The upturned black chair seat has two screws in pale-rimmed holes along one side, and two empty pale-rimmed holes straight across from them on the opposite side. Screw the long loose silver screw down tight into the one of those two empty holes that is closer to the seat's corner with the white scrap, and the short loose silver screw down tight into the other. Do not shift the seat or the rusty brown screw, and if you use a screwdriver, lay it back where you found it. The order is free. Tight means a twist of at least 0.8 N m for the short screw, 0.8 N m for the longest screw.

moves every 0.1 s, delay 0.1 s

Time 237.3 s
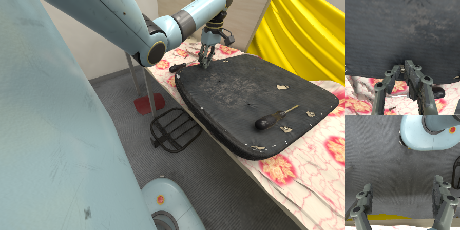C552 R562589196501600501445500584104e495545152 L538570380500600500403500476009e481526326

L499500500501561500500
L499500500501561500500
L499500500501561500500
L499500500501561500500
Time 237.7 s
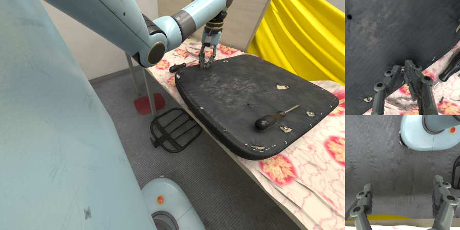C552 R562589196501600501445500584104e495545152 L538570380500600500414500551010e481527326

L499500501501561500500
L499500501501561499500
L500500501501561499500
L500500500501561500500
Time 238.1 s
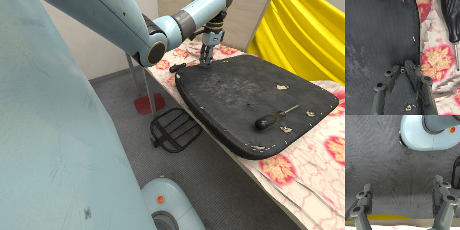C552 R562589196501600501445500584104e495545152 L538570380500600500497500600010e481526326

L500500500501561499500
L500500500500561499500
L500500500500561500500
L500500500500561500500
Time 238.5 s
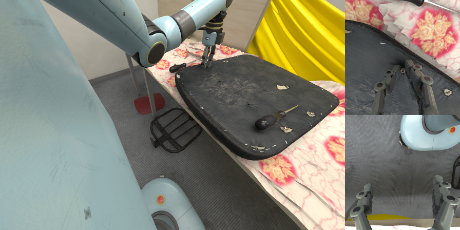C552 R562589196501600501445500584104e495545152 L538570380500600500576500566010e481526326

L500500500500561499500
L500500500500561500500
L500500500500561500500
L500500500500557500500
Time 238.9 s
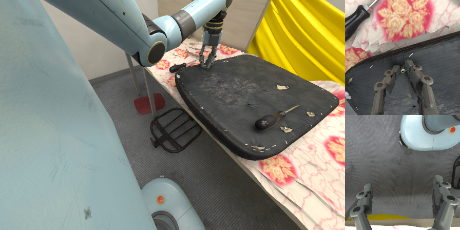C552 R562589196501600501446500584104e495545152 L538570380500600500598500483010e481526326

L500500499500537500500
hold
hold
hold
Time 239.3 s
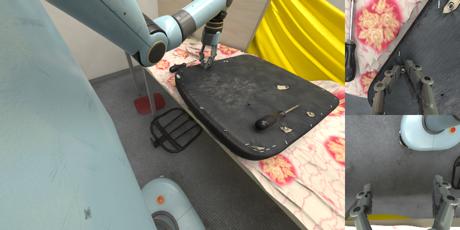C552 R562589196501600501445500584104e495545152 L538570380499600500582500443010e481526326

L500500499500476500510
L500500499500451500507
L500500499500440499500
L500500500500439499500
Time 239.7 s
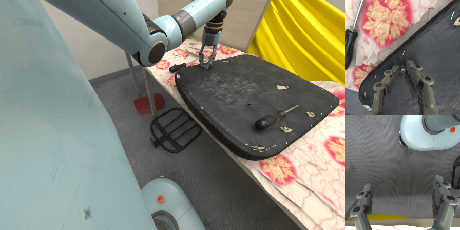C552 R562589196501600501445500584104e495545152 L538570380500600500599500484017e481526326

L500500500499439500500
L500500500499439500500
L500500500500439500500
L500500500500439500500
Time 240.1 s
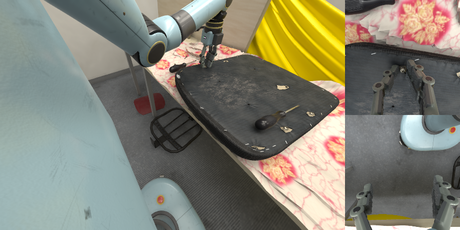C552 R562589196501600501445500584104e495545152 L538569380500600500574500567017e481526326

L500500500499440499500
L500500500499440499500
L500500500500439500500
L500500499500439500500
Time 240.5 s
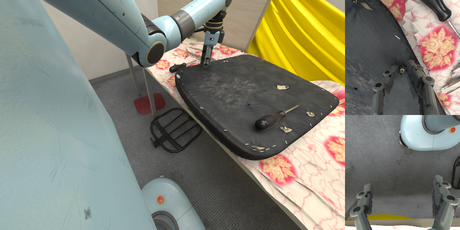C552 R562589196501600501445500584104e495545152 L538569380501600500494500600017e481527326

L500500499499440500500
L500500500499440500500
L500500500500439500500
L500500500500439500500
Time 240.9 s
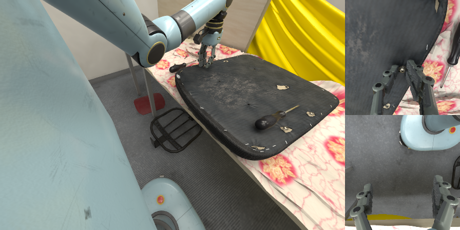C552 R562589196501600501445500584104e495545152 L538569380500600500426500567017e481527326

L500500500500439499500
L500500500500440499500
L500500500499440499500
L500500499499439500500
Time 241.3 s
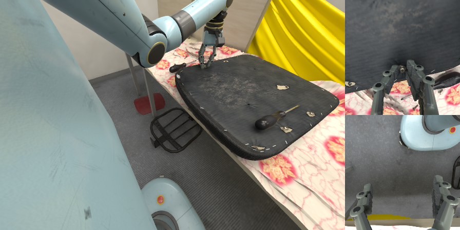C552 R562589196501600501445500584104e495545152 L538569380500600501404500474017e481527326

L500500500500439500500
L500500500500440500500
L500500500500440499500
L500500500500439500500
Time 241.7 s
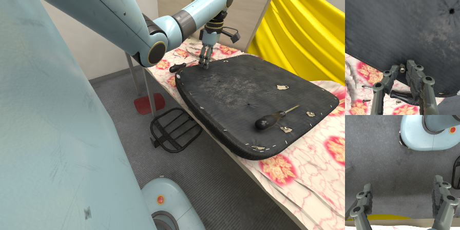C552 R562589196501600501445500584104e495545152 L538569380499600500460500408017e481526326

L500500500500439500500
L500500499500447500491
L500500500500489500500
L500500500500534500500
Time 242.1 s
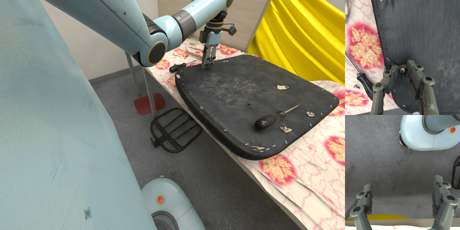C552 R562589196501600501445500584104e495545152 L538569380499600500532500405017e481526326

L500500500500556500500
L500500499501561500500
L500500499501561500500
L500500499500561500500
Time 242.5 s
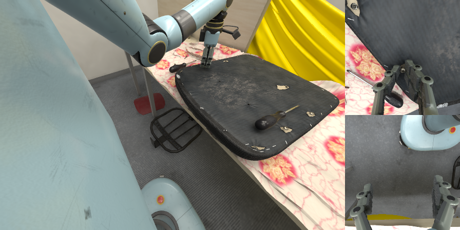C552 R562589196501600501445500584104e495545152 L538570380500600500458500409010e481526326

L499500499500561500500
L499500500501561500500
L499500500501561500500
L499500500501561500500
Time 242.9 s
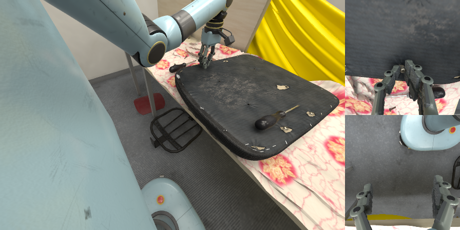C552 R562589196501600501445500584104e495545152 L538570380500600500403500476010e481526326

L499500500501561500500
L499500500501561500500
L499500500501561500500
L499500500501561500500
